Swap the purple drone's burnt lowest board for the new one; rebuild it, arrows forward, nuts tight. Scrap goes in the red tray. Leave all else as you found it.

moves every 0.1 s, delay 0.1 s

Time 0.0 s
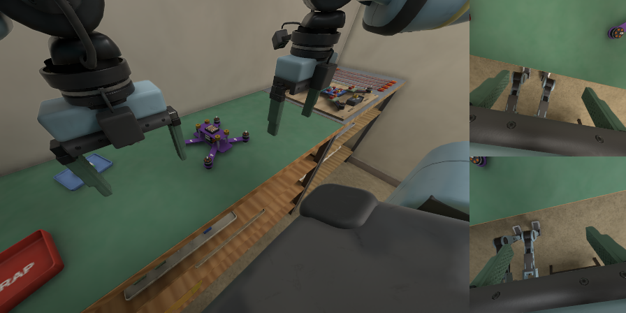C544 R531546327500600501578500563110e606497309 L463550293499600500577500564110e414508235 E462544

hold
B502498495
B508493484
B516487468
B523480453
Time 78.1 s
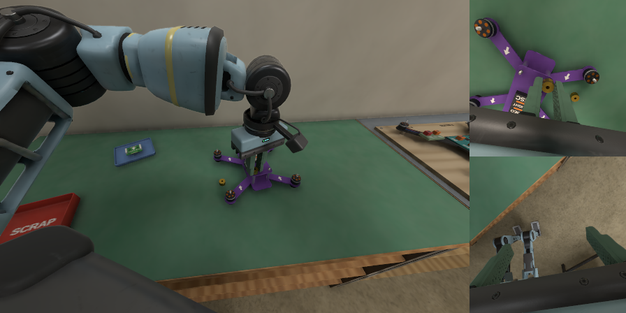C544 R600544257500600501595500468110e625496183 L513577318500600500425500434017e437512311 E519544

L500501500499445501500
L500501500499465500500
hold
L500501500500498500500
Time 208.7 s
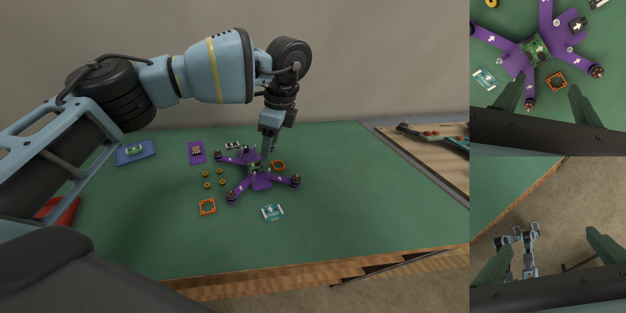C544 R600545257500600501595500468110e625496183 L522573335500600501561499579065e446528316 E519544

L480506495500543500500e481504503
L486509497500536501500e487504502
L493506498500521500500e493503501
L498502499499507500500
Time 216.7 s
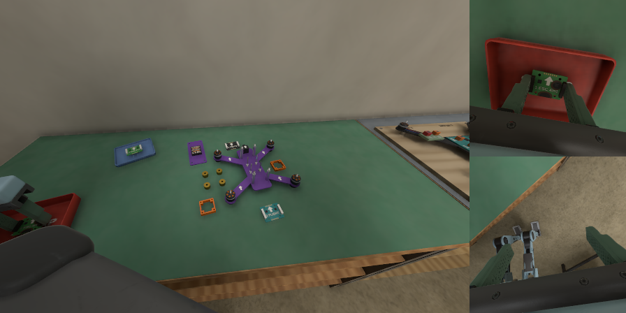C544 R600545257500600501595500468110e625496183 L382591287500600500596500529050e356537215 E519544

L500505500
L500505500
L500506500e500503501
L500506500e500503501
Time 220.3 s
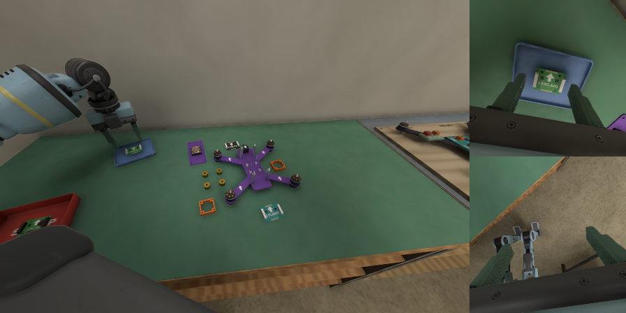C544 R600545257500600501595500468110e625496183 L408586354500600500585500553065e373545287 E519544

L499500500500499500500
hold
hold
L503505498500501500500
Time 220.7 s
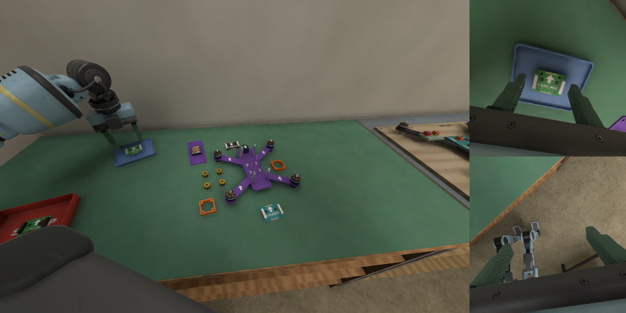C544 R600545257500600501595500468110e625496183 L408586354500600500584500554065e373545287 E519544

L506510496
L505511496
L502509498
L500505500
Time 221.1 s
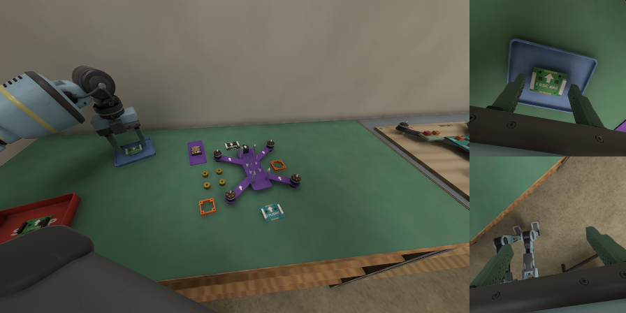C544 R600545257500600501595500468110e625496183 L410590353500600500585500553065e372546287 E519544

L500502500
hold
hold
L500500500500500500483
hold
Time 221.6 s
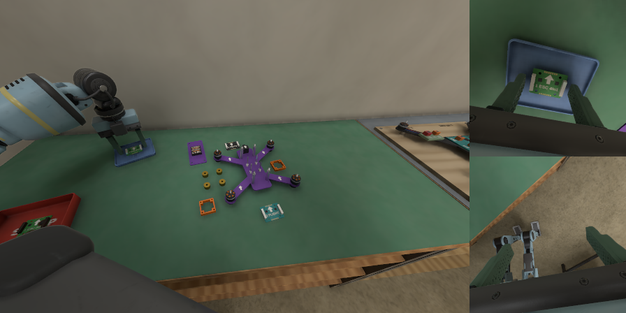C544 R600545257500600501595500468110e625496183 L410590353500600500585500553062e372547287 E519544

hold
hold
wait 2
L500487500
L501473500
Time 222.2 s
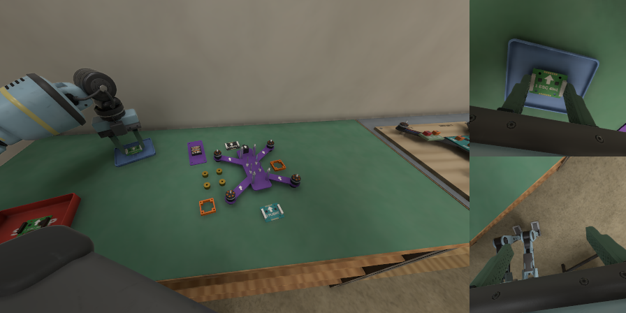C544 R600545257500600501595500468110e625496183 L410590353500600500585500553050e372546287 E519544

L504462500501501500500
L510460498
L526471494500502500500
L543487491499503500500
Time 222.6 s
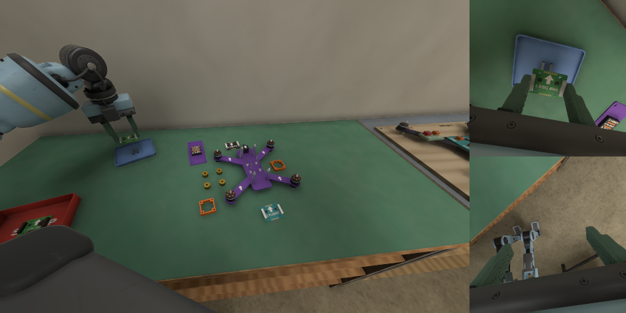C544 R600545257500600501595500468110e625496184 L413574352500600501585499552050e375543290 E519544

L550497490500504500500e518497518
L551500489500504500500
L551500488500503500500
L551500489500503500500e523494518
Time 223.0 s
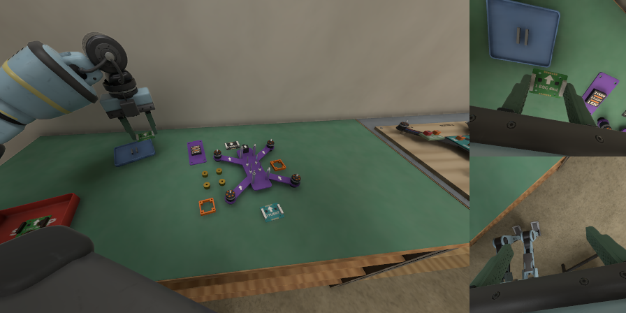C544 R600544257500600501595500468110e625496183 L435572348500600500588500547050e384542298 E519544

L551501490500504500500e525490518
L551500489500504500500e528487518
L551500489499503500500e529491517
L551499489500503499500e532495517
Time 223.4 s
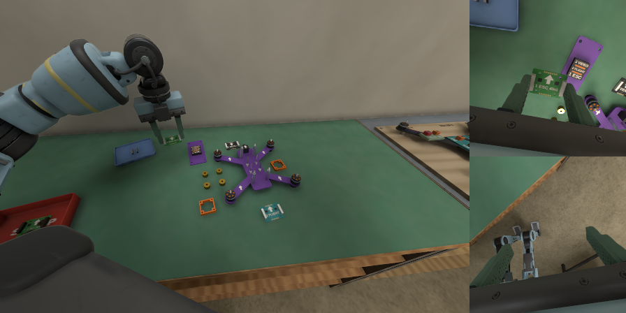C544 R600545257500600501595500468110e625496183 L457573344499600501591500542050e396538306 E519544

L551501489500504499500e536499517
L551500489500504500500e538491515
L551499489500504500500e538485512
L551500489500503499500
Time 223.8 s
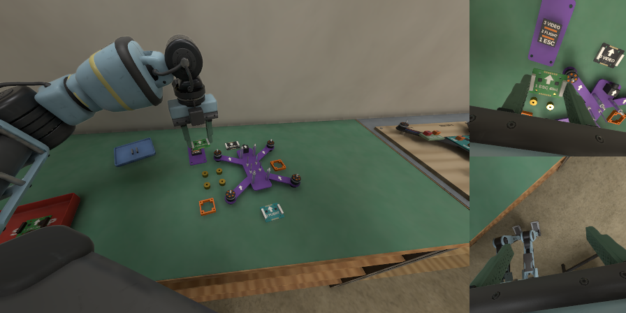C544 R600545257500600501595500468110e625496183 L479573340499600500593501538050e412535313 E519544

L551500489500503499500
L550501490500504500500
L548501490500504500500
L544503490500503500500
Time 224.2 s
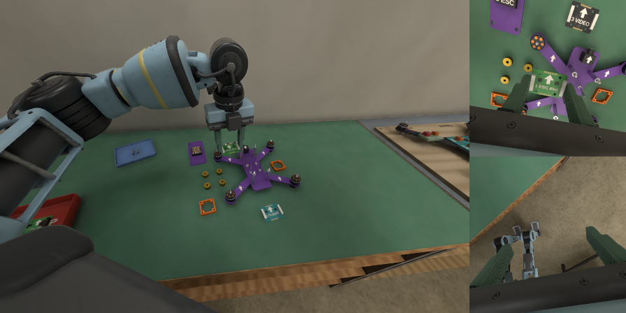C544 R600545257500600501595500468110e625496184 L501573336499600500595500532050e431534317 E519544

L532507493500502499500
L519509496500502499500
L508506499
hold
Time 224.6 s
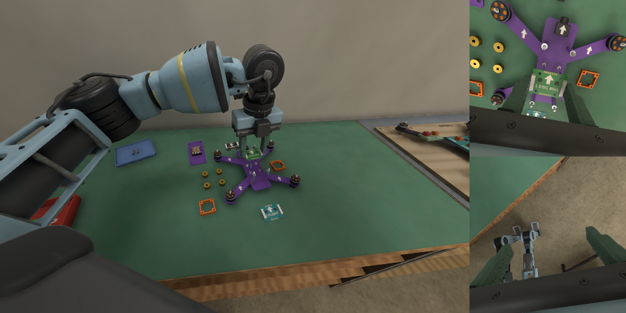C544 R600545257500600501595500468110e625496184 L514576333500600500596500529050e440535317 E519544

hold
L500500500
hold
L500502500
L500504499
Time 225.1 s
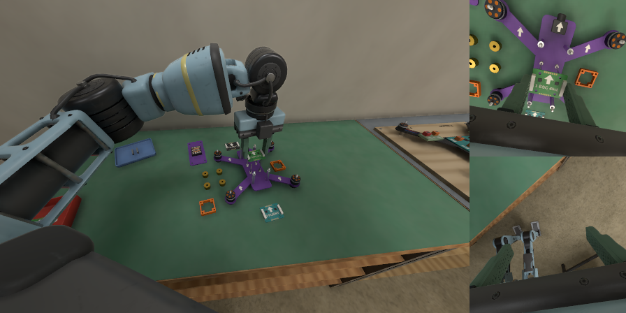C544 R600545257500600501595500468110e625496184 L514577333500600500596500529050e440535317 E519544

L500506499
L500506500
L500505500
L500505500
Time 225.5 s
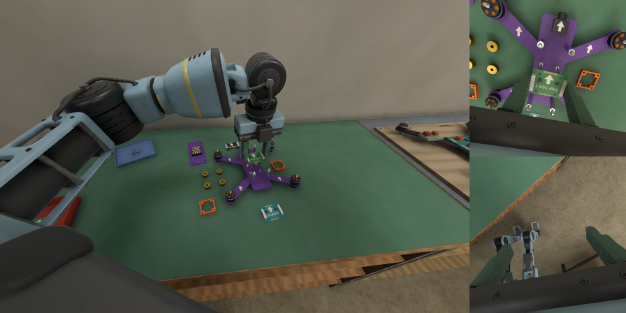C544 R600545257500600501595500468110e625496184 L514579333500600500596500529050e440537317 E519544

L500505500
L499506500
L500506500
L500505500500499500500
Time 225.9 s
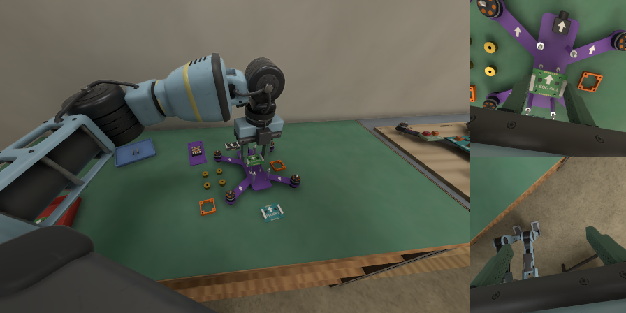C544 R600545257500600501595500468110e625496184 L514581333500600500596500529050e439538317 E519544

L500505500
L500505500
L500506500
L500506500
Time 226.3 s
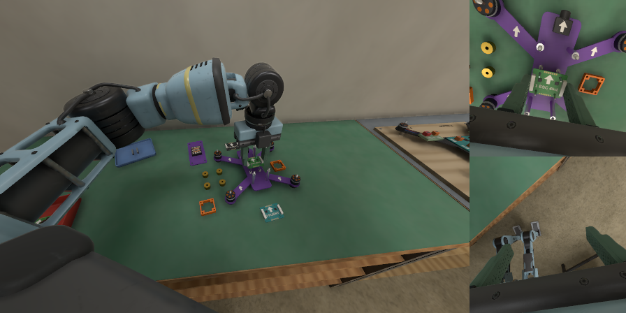C544 R600545257500600501595500468110e625496184 L514584333500600500595500530050e439539317 E519544

L500505500
L500505500
L500505500
L500505500
